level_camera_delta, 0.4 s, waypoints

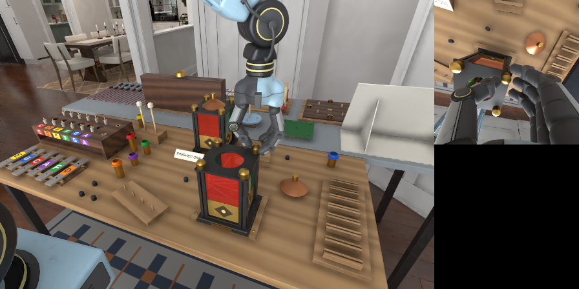R 90 320 526, 1 100 1, 98 -1 -18, 23, tips 0 -23 176, 30 15 177, 0 23 179, -30 16 176. Base. Camera 541, -2 53 85, 100 4 0

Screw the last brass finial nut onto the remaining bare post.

R500464500500500500506t500496500i500510501m500503500r500508501
